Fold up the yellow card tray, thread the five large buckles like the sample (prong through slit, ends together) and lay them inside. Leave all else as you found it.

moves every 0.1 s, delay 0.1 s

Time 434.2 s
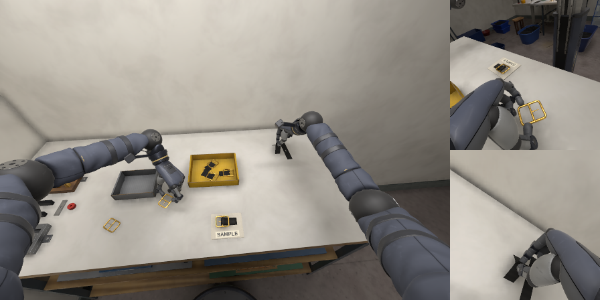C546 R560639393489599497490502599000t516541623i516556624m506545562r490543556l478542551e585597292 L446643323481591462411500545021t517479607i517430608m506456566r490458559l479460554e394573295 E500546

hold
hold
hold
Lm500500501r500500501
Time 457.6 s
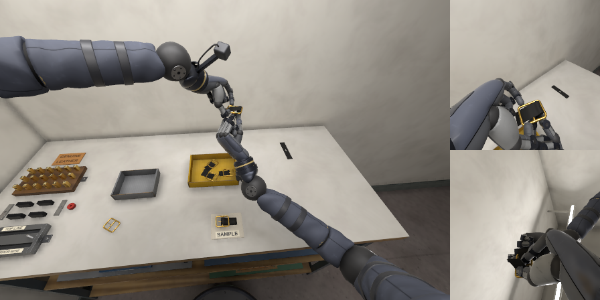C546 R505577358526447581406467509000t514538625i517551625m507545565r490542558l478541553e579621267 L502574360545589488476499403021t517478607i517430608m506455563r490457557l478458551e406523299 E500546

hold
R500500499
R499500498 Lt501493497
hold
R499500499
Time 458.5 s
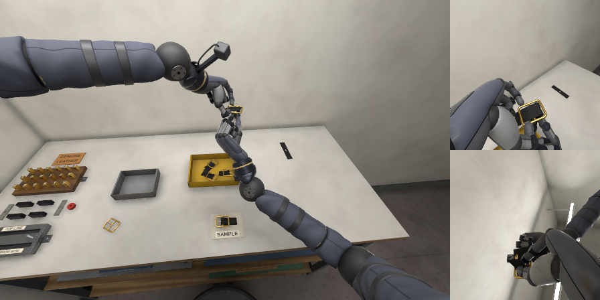C546 R504577357527447580406467509000t514538625i517551625m507545565r490542558l478541553e578622267 L502574360545589488476499403021t518478607i517430608m506455563r490457557l478458551e406523299 E500546

R499499500500500496500
hold
hold
hold
R500500502
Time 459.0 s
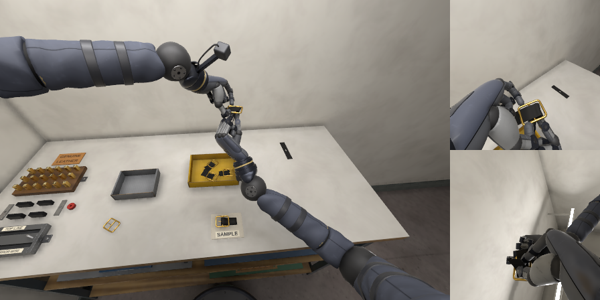C546 R504577357524446581405471509000t514538625i517551625m507545565r490542558l478541553e578622267 L502574360545589488476499403021t518478607i517430608m506455563r490457557l478458551e406523299 E500546

R500500503
hold
hold
hold
R500500500499500495500
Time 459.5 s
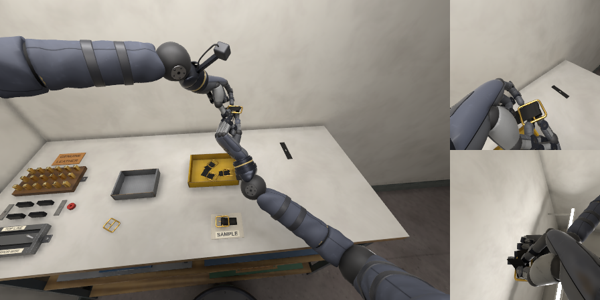C546 R504577358524446581405471509000t514538625i517551625m507545565r490542558l478541553e578621268 L502574360545588488476499403021t518478607i517430608m506455563r490457557l478458551e406523299 E500546

R499500501499500491500
hold
R500499500500500498500
hold
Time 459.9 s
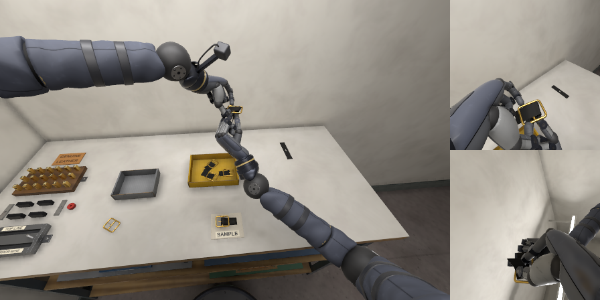C546 R503577358520445581403479509000t514538625i517551625m507545565r490542558l478541553e579621267 L502574360545589488476499403021t518478607i517430608m506455563r490457557l478458551e406523300 E500546

hold
R502500499499500493500
R505499498498500486500
R506499497498500484500
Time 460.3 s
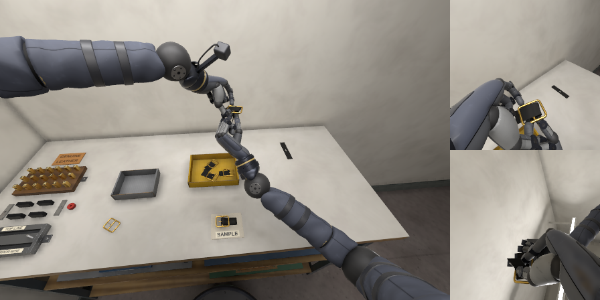C546 R504577358517445581402483509000t514538625i517551625m507545565r490542558l478541553e580621266 L502574360545588488476499403021t518478607i517430608m506455563r490457557l478458551e406523299 E500546

R505499496499500485500e503504488
R502499497500500491500
hold
hold
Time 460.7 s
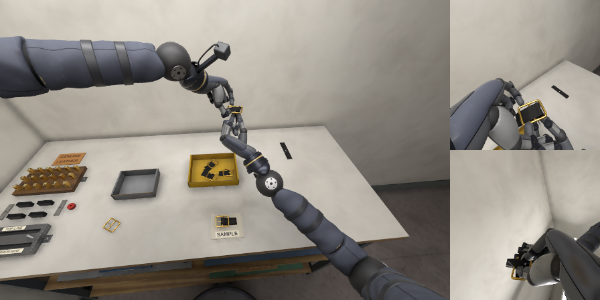C546 R505577357506444582400503509000t514538625i517551625m507545565r490542558l478541553e582623262 L502574360545589488476499403021t518478607i517430608m506455563r490457557l478458551e405523300 E500546

hold
R500498502500500503500
R499497503500500505500e489504499
R498498502500500504500e490504498
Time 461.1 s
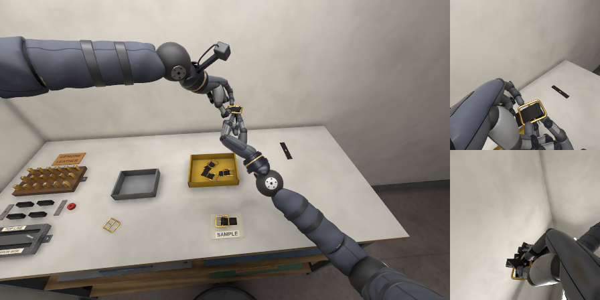C546 R505576357507444582400502509000t514538625i517551625m507545565r490542558l478541553e582623262 L502574360545589488476499403021t518478607i517430608m506455563r490457557l478458551e406523299 E500546

Re496502499
hold
hold
hold
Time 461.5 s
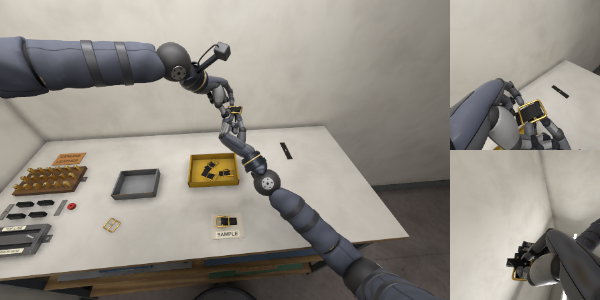C546 R505576358509444582400498509000t514538625i517551625m507545565r490542558l478541553e579624262 L502574360545588488476499403021t518478607i517430608m506455563r490457557l478458551e406523300 E500546

hold
R499500500500499498500
R498500501500498496500
hold
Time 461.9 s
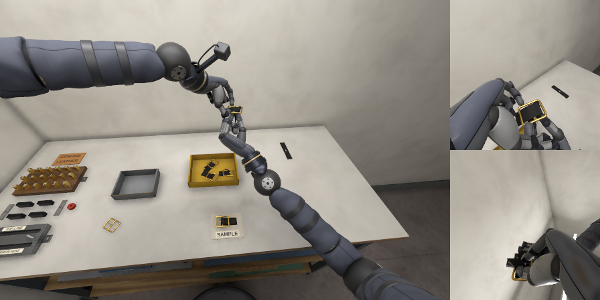C546 R504576358508444582400499509000t514538625i517551625m507545565r490542558l478541553e579624262 L502574360545588488476499403021t518478607i517430608m506455563r490457557l478458551e406523300 E500546

hold
hold
hold
R498500500500498498500
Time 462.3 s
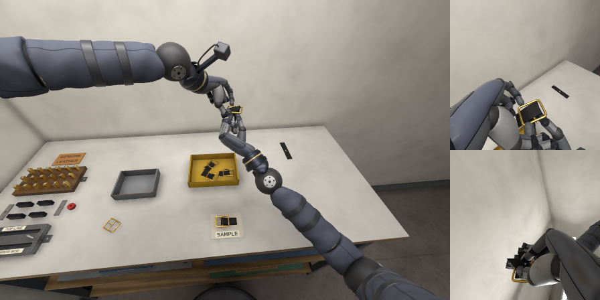C546 R504576358505444583400502508000t514538625i517551625m507545565r490542558l478541553e580623262 L502574360545589488476499403021t518478607i517430608m506455563r490457557l478458551e406523299 E500546

R497501500500497496500
R499501501500497497500e507495505
Re505496504
Re502499501
